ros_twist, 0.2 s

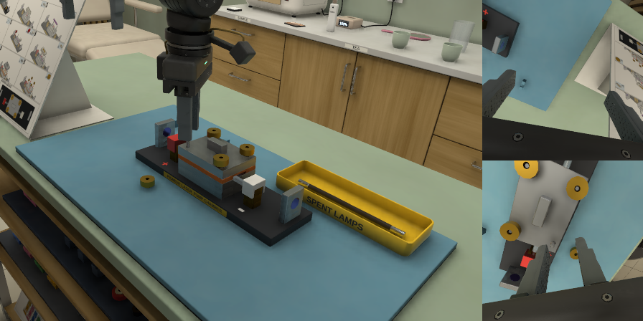R 560 -192 975, 0 0 -100, -94 -35 0, 32. L 626 70 1098, 0 0 -100, 0 100 0, 110. Camera 50 -554 1258, 78 40 -48, 49 -87 7

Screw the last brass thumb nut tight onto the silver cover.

right_twist: {linear: {x: -0.088, y: 0.149, z: -0.120}, angular: {x: -0.01, y: -0.01, z: 2.11}}
right_gripper: {position: 0.032}
left_twist: {linear: {x: 0.000, y: 0.000, z: 0.000}, angular: {x: 0.00, y: 0.00, z: 0.00}}
left_gripper: {position: 0.110}
